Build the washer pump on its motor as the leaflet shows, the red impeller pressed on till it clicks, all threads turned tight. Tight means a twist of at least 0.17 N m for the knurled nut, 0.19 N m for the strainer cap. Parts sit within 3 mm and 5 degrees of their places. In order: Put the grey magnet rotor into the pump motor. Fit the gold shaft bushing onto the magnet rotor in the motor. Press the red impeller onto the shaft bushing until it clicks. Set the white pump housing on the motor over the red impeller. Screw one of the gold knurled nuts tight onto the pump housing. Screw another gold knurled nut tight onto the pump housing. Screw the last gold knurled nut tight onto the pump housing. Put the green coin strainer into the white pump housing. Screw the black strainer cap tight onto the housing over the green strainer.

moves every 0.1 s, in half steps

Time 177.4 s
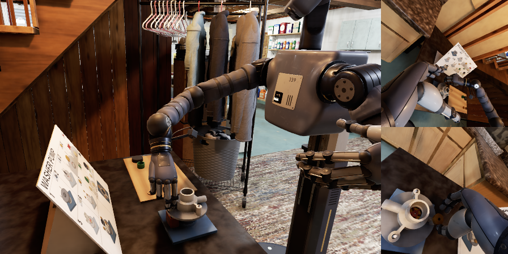C517 R488602404500600500524500403031t512522624i524569625m506568625r490540566l479539559e504545502 L559535350450511586576459550096t515512623i521394624m504394625r487393622l472396602e638578364

R534500497t505503500e497494505
R534500490t506505500
R520498505t507508500
R500498539t505511500
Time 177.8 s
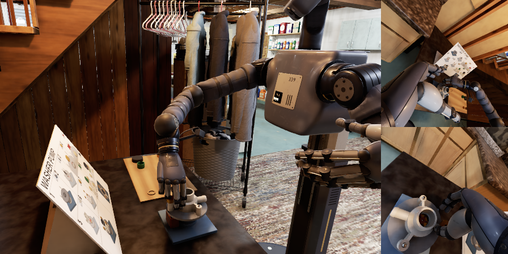C517 R494602405500600500524500403033t516521625i524570625m506570625r490540566l479539559e503544504 L559535351450511586576459550096t515512623i521394624m504394625r487393622l472396602e639578365

R478500554t501505500
R469500528t498500500
R467502501t498498500
R456502495m499493498
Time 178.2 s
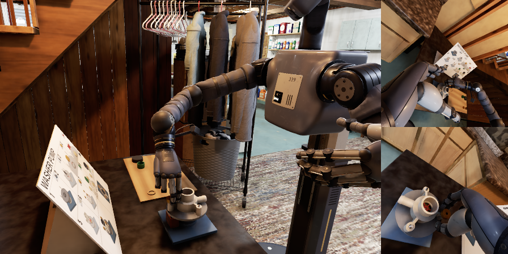C517 R489602411500600499525499403033t516525625i524570625m507576627r490540566l479539559e502544508 L560534351450511586576459550096t515512623i521394624m504394625r487393622l472396602e639578365

R469502482m499492498
R488502461i499496499m499494498
R510500459i499495499m500499500
R525498482i500499500m500502501
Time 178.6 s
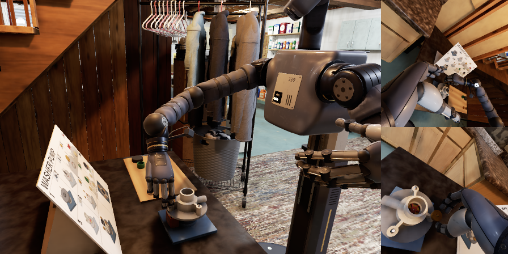C517 R486602405501600500524500403029t516524625i524570625m506568624r490540566l479539559e504544501 L559535351450512586576459550096t515512623i521394624m504394625r487393622l472396602e639578365

R528498500e495494513
R531500502
R533500496
R534500490t506506499
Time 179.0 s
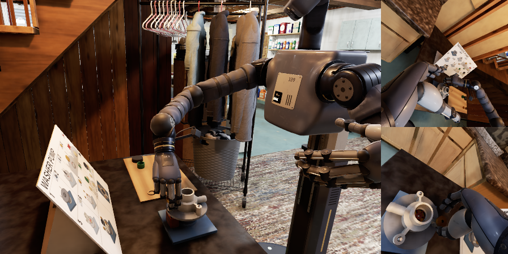C517 R491602405499600500524500403038t509517625i524570625m506570626r490540566l479539559e503544503 L559535351450512586576459550096t515512623i521394624m504394625r487393622l472396602e638578364

R524500507t509509499
R506498541t511513499
R481498552t505509499
R468500527t499501500
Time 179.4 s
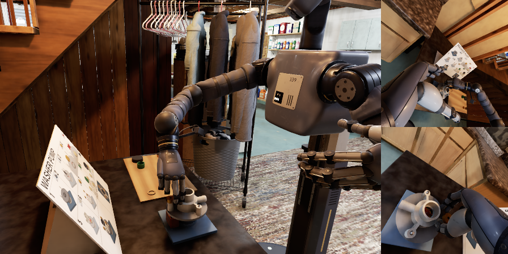C517 R492602410500600500524500403029t518527624i524570625m506571626r490540566l479539559e502544510 L560535350450511586576459550096t515512623i521394624m504394625r487393622l472396602e639578365

R464502502t497497500
R459502495t497497501m500494498
R471502483m500492498
R486502461i498496499e508490451 L496500502
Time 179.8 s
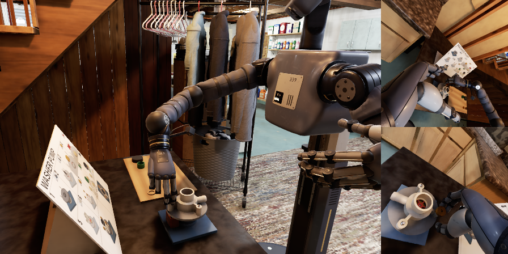C517 R486602409500600500525500403033t515524625i525574626m507570625r490540566l479539559e503545506 L560535350449511586576459550096t515512623i521394624m504394625r487393622l472396602e639578365

R510500459i498495499m500499500
R525498482i499499500m500501500
R530500501
R531500502i501501500 L503498502
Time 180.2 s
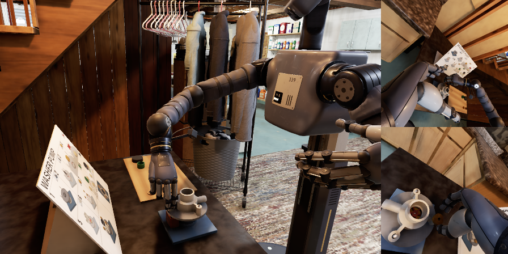C517 R488602404500600500524500403033t509522625i523570625m507569625r490540566l479539559e503543502 L559535350450511586576459550096t515512623i521394624m504394625r487393622l472396602e638578364

R534500497t507503499
R533498491t507506499
R526498499t509509499
R507498523t505510499
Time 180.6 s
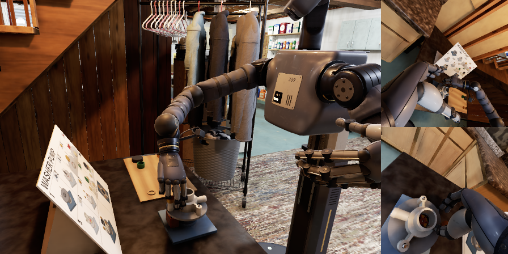C517 R494602404500600500524500403036t515519625i524570625m507570625r490540566l479539559e503544503 L559535351450511586576459550096t515512623i521394624m504394625r487393622l472396602e639578365

R484500532t501504499
R468500516t498500500
R472500500t497498500
Rt498498501
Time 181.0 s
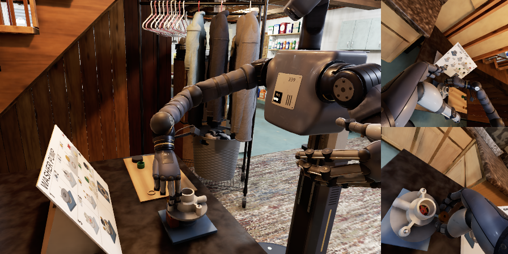C517 R490602408500600500524500403029t517526624i524570625m507570625r490540566l479539559e502544506 L559534351450512586576459550096t515512623i521394624m504394625r487393622l472396602e639578365

R499500497
R500500500
L499498502
R497500501
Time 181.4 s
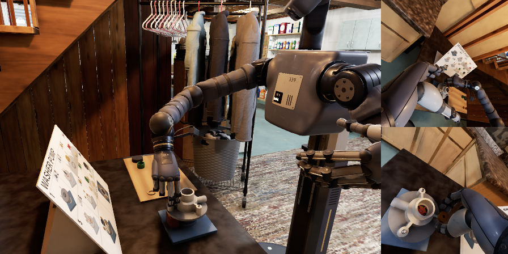C517 R489602407500600500524500403031t515524625i524570625m507570625r490540566l479539559e503544505 L560535351450511586576459550096t515512623i521394624m504394625r487393622l472396602e639578364

R496500500
hold
hold
R499500502
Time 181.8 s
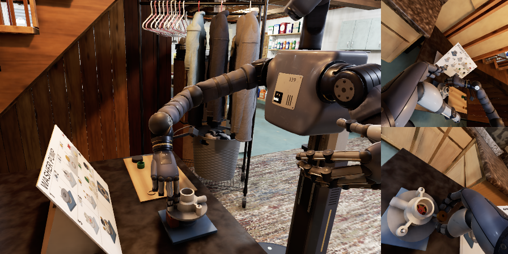C517 R489602407500600500524500403031t515524625i524570625m507570625r490540566l479539559e503544505 L559535350450511586576459550096t515512623i521394624m504394625r487393622l472396602e639578364

hold
hold
Rt500506500i500496500m500495500
hold
Rt499506500i500496500m500495500
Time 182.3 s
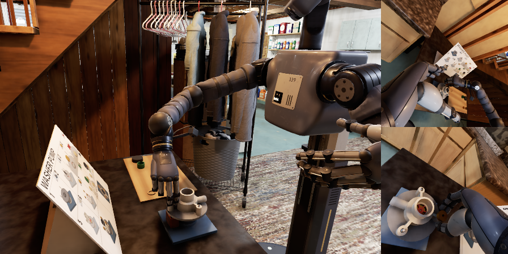C517 R489602408500600500524500403023t516528625i524567625m507566625r490540566l479539559e503544505 L559535350450511586576459550096t515512623i521394624m504394625r487393622l472396602e639578364

Rt499505500i500496500m500495500
Rt499500500i500496500m500495500
Ri500495500m499500500
Rt501508498i499498500m499497499
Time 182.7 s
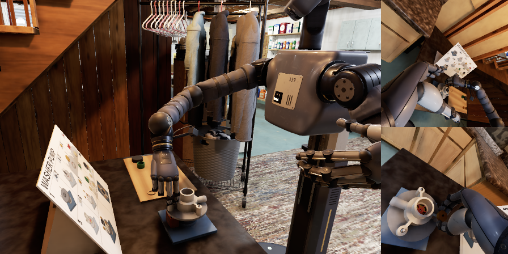C517 R489602407500600500524500403019t515529625i524564626m506563626r490540566l479539559e503544505 L559535350450511586576459550096t515512623i521394624m504394625r487393622l472396602e639578364

Rt502521493i498494497m499492496r500500498l500500498
Rt503525491i498491496m500490495r500500497l501500497
Rr500500497
R501498498500508500500t503521492i499490497m500490496r500500497l501501497
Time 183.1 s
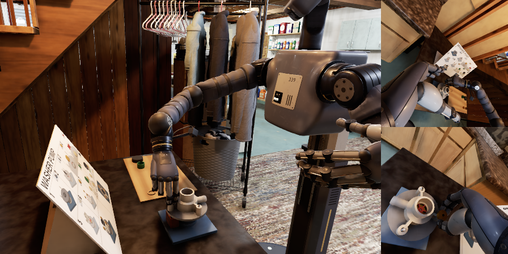C517 R488602408500600500524500403015t515532624i524564625m506562625r490540563l479539557e503544505 L559535351450511586576459550096t515512623i521394624m504394625r487393622l472396602e639578364

R501498498500524500500r500500497
R503498499500534500500t503523492i498489497l500500498e491482516
R503498499500536500500t504525491m499489495r500501497l500500498
R501498498500536500500t506528489i498488496m499487494l500500498
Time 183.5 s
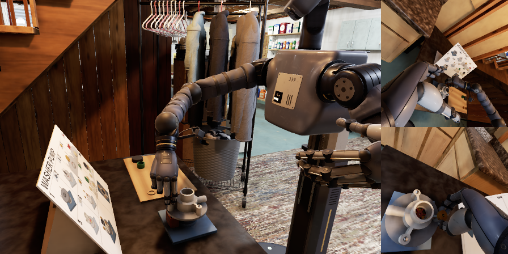C517 R489602408500600500502500400015t511532624i524562625m506562625r490540560l479540554e501541508 L559535351450511586576459550096t515512623i521394624m504394625r487393622l472396602e639578365

R501498498500538500500t508530487i498487495m499485493r500501497l500501498
R501498498500538500500t509530487l500501498
R501498498500536500500t510530487i497488496r500501498
R501498498500536500500t511530487i497489496l500501499
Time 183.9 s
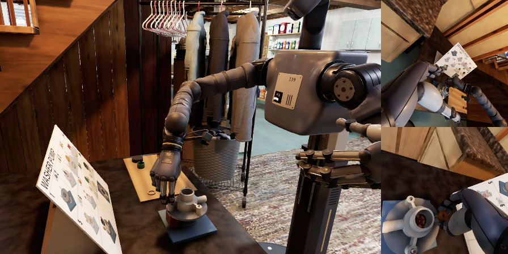C517 R489602408500600500478500402014t510533624i524561624m506562625r490541557l478541552e501540510 L559535351450511586576459550096t515512623i521394624m504394625r487393622l472396602e639578365

R501498498500538500500
R501498498500538500500t513531487r499502499e502502489
R501498498500538500500
R501498498500530500500
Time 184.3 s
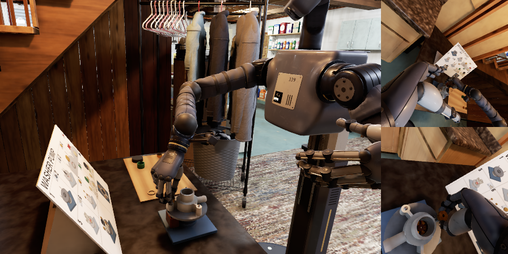C517 R489602408500600500450500414014t509533624i524561624m506563625r490543556l478542551e501541509 L559535351450511586576459550096t515512623i521394624m504394625r487393622l472396602e639578364

R501498498500516500500
Rt516531487m499484493
hold
hold
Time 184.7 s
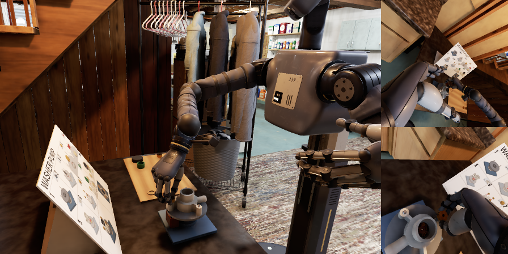C517 R489602408500600500444500417013t509533624i524562625m505561625r489543556l478542551e501542508 L559535351450511586576459550096t515512623i521394624m504394625r487393622l472396602e639578364

Rt509516495i498494498m501493497
Rt499500500i500499500m501501500
Rt500498500i500501500m501503500
Rt500498500i500502500m500503500
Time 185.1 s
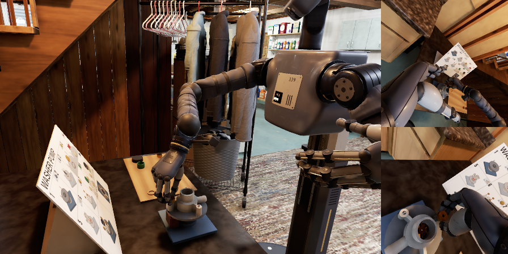C517 R489602407500600500444500417018t508530624i524563625m505564625r489543556l478542551e501542508 L559535351450511586576459550096t515512623i521394624m504394625r487393622l472396602e639578364

Rt501497500i500504500m500504500
Rt503493500i500507500m500507500r500499502l500499501
R500500500t506493500i500505500m501505500r501496504l501497503
Rt505495500r500499505l501498505
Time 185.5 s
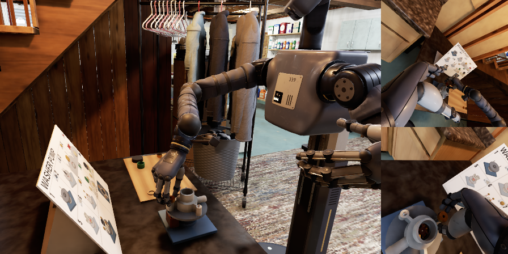C517 R489602407500600500444500417031t512523624i524569625m506570625r490541559l478539553e501542508 L560535350450511586576459550096t515512623i521394624m504394625r487393622l472396602e639578364

Rt504499500r500499503l501499503
Rr500501504l500500502
Rl500500502
Rr500501503
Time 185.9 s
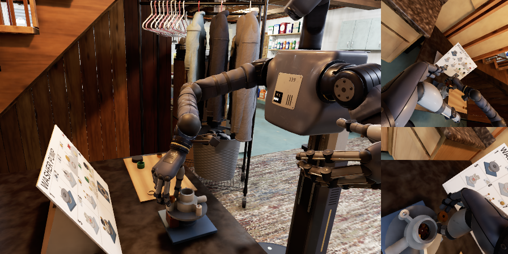C517 R489602407500600500444500417031t515523624i524569625m506570625r490541563l478539556e501542508 L559535350450511586576459550096t515512623i521394624m504394625r487393622l472396602e639578365

Rr500500502l501500502
hold
Rr500499501l500500502
R500500500500486500500r500499501
R500500500500462500500l500500501
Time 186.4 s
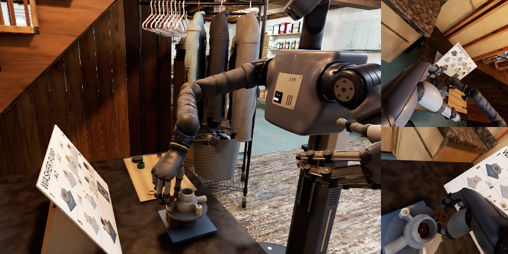C517 R489602407500600500447500415031t515523624i524569625m506570625r490541565l478539559e501541508 L559535350450511586576459550096t515512623i521394624m504394625r487393622l472396602e639578364

R499500502500444500500
R501500503500440500500r500500501
R501500503500440500500
R499498502500438500500
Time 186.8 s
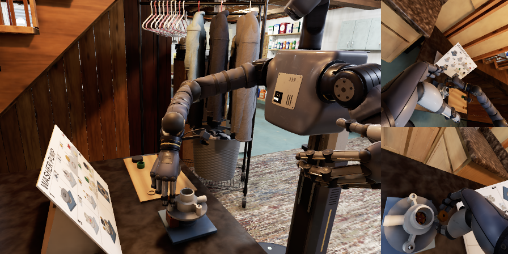C517 R489602408500600501494501400031t515523624i524569625m506570625r490540566l479539559e500540509 L559535351450511586576459550096t515512623i521394624m504394625r487393622l472396602e639578364

R500498500498452499500
R503500499498476499500
R502500501
hold
hold
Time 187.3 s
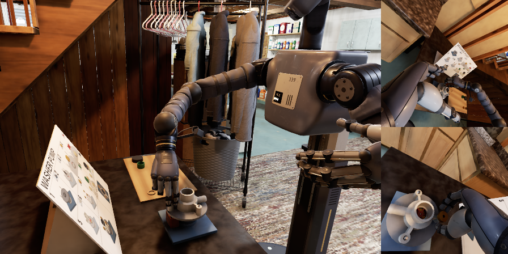C517 R489602408501600500510500401031t515523624i524569625m506570625r490540566l479539559e501541508 L559535351450511586576459550096t515512623i521394624m504394625r487393622l472396602e639578364

hold
Rt500503500i499498500m500496500
R500500500t500504500i499497500
Rm500496500
Rt500503500i500497500m500496500
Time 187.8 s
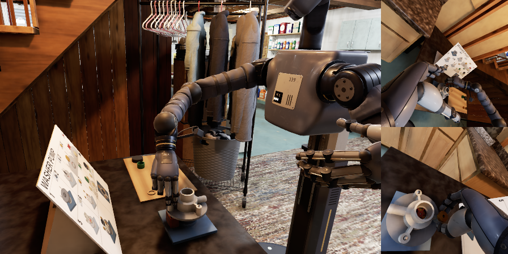C517 R489602408501600500510500401024t515527624i523566625m506566625r490540566l479539559e501541508 L559535350450511586576459550096t515512623i521394624m504394625r487393622l472396602e639578364

Rt500503500m500496500
Rt500503500i500497500m500495500
Rt500503501i500497501m500501500
Rt500499501i500497501
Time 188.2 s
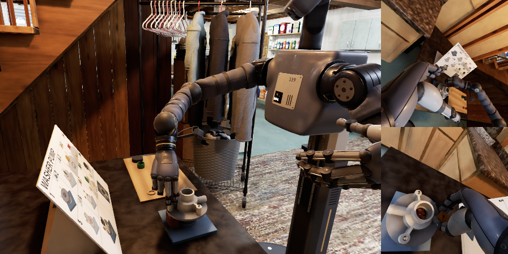C517 R489602407501600500510500401020t515529625i524563625m506565626r490540566l479539559e501541508 L559535350450511586576459550096t515512623i521394624m504394625r487393622l472396602e639578364

Rt500498500i500496500
Ri500494500
Rt501508498i500497499m500497499
Rt502519495i499492497m500492497r500500498l500501498
Rt503528490i498488495m499488495r500500497l501500497
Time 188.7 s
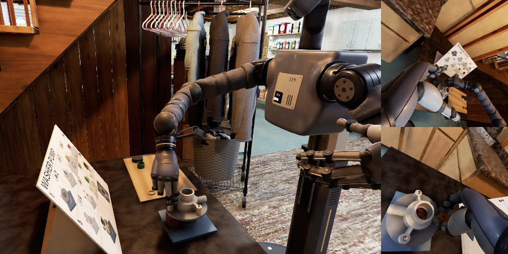C517 R489602407501600500510500401017t515530624i524560625m506564625r490540566l478539559e501541508 L559535350450511586576459550096t515512623i521394624m504394625r487393622l472396602e639578364

Rt502522493i498489496m499490496r500500497l501501497
R500500500500502500500r500500497l501501498
R500500500502516501500r500500497l501500498
R500500500502530501500r500500497l500500498e493480508
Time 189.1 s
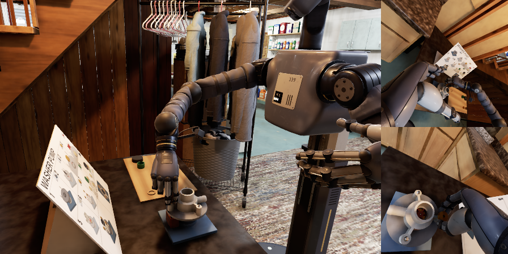C517 R489602408501600500508500400015t515532624i524560625m505564625r490541562l479540556e501541508 L559535351450511586576459550096t515512623i521394624m504394625r487393622l472396602e639578364

R500500500500536500500r500500497l500500498
R500500500500536500500
R500500500500536500500t506522492m500490496r500501497l500501498
R500500500500538500500t507525490i497488495m500488495
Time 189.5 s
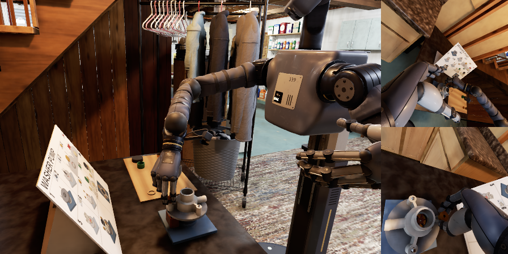C517 R490602408500600500479500402014t511532624i524559625m506564625r490541559l479540553e500538509 L560535351450511586576459550096t515512623i521394624m504394625r487393622l472396602e639578364

R498500499500538500500t509528489i497487495m500486494l500501498
R498500499500538500500t511529488m500485493r499501499
R498500499500538500500t513529488l500501499e502502489
R498500499500536500500t515529488m499484493r500501499
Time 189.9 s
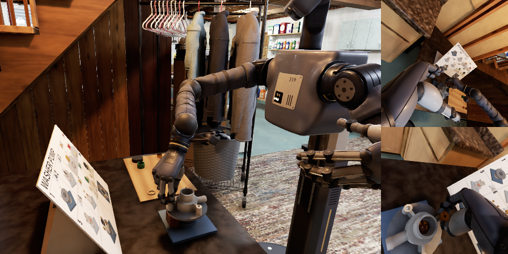C517 R490602407500600500453500412013t506533623i525557624m507565625r490542557l478542551e500539508 L560535350450511586576459550096t515512623i521394624m504394625r487393622l472396602e639578364

R497498501500524500500
Rt518530488r500501499
hold
Rt509528488i497491496m499482492
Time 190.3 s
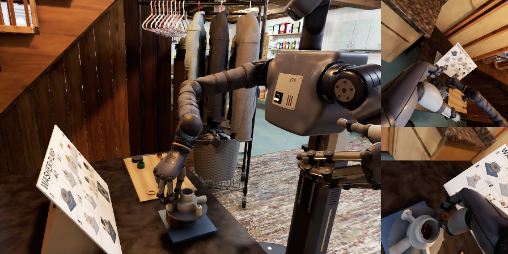C517 R490602407500600500444500417011t516534624i524555624m506565625r490543556l478542551e501539507 L560535350450511586576459550096t515512623i521394624m504394625r487393622l472396602e639578364

R499500502500500500500
hold
Rt506528488i498490496m499481492
Rt497518492i498490496m499480491
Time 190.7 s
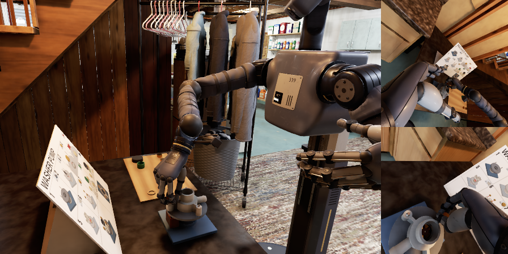C517 R491602406500600499445500417000t525545620i523554624m506563624r490543556l478542551e501539507 L559535350450511586576459550096t515512623i521394624m504394625r487393622l472396602e639578364

Rt494517492m499485494
Rt494517492i498488495
Rm499485494
Rt496513493i499490496m500486494
Rt494500499i500499499m500494497r500500503l500500502
Rt491483502i501511501m500504499r500498508l501497505
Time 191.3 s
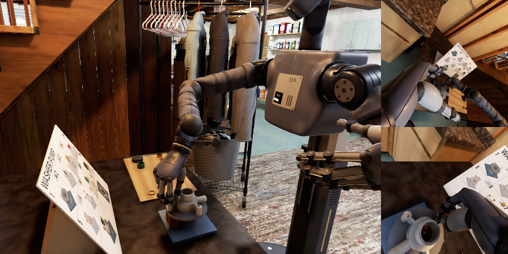C517 R490602406500600499444499417000t525546620i523556624m506562625r490543557l478542551e501539507 L559535350450511586576459550096t515512623i521394624m504394625r487393622l472396602e639578364

Rt490476504i501514502m500508500r500498506l501497507
Rt489473505i501513502m500508501r500499503
Rt490478503m500505501r500500502l500500504
Rt492482501m500501500r500500502l500500502
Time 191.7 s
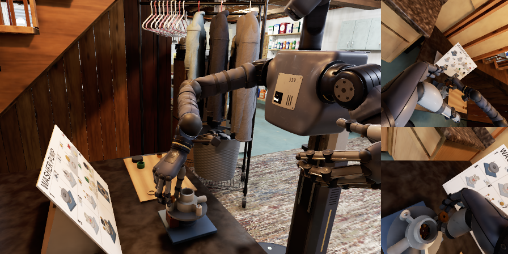C517 R490602407500600500444500417032t514523624i524571626m506571625r490541563l479539558e501539507 L559535351450511586576459550096t515512623i521394624m504394625r487393622l472396602e638578364

Ri500500499r500500502
R504500498t499496500r500500502 L503500499
Rt501500501i500499499
Rt503503501
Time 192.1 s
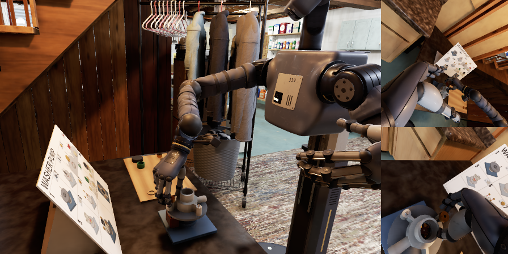C517 R490602407500600500444500417041t510514624i524570625m506570625r490541566l479539559e501539507 L560535350450511586576459550096t515512623i521394624m504394625r487393622l472396602e639578364

Rt504505501
Rt505506500
R502500501t505507500 L500500500
Rt506506500e503516502
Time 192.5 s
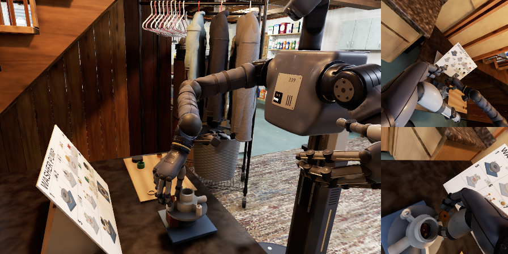C517 R490602407500600500444500417035t512520625i524570625m506570625r490541566l479539559e501539507 L559535351450511586576459550096t515512623i521394624m504394625r487393622l472396602e639578364

Rt506505500e511542504
Rt505504500e519560507
Rt504503500e525566501
Rt504502500e529566498 L500500500
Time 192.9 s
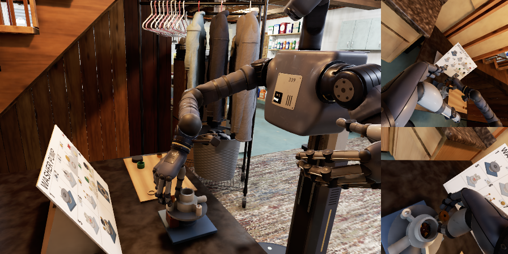C517 R490602407501600500444500417030t515525625i524570625m506570625r490541566l479539559e503548509 L559535351450511586576459550096t515512623i521394624m504394625r487393622l472396602e639578364

R502500497e538578494
Re540570491
Rt504500500e542562488
R503502499t503499500e540554487
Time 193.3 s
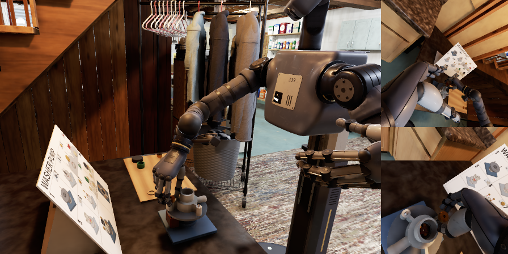C517 R490602407501600500444500417029t515526624i524570625m506570625r490541566l479539559e512563507 L559535351450511586576459550096t515512623i521394624m504394625r487393622l472396602e639578364

Re524532491
hold
Rt503498500
hold
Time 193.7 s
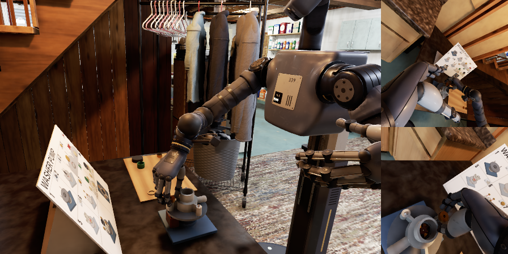C517 R490602407501600500444500417030t515525624i524570625m506570625r490541566l479539559e515567506 L559535351450511586576459550096t515512623i521394624m504394625r487393622l472396602e639578364

Rt503498500
R503496502t503494500i500503500m500503500
R500478507t503493500
R495462520498502499500t503492500m500502500
R489462551495502493500
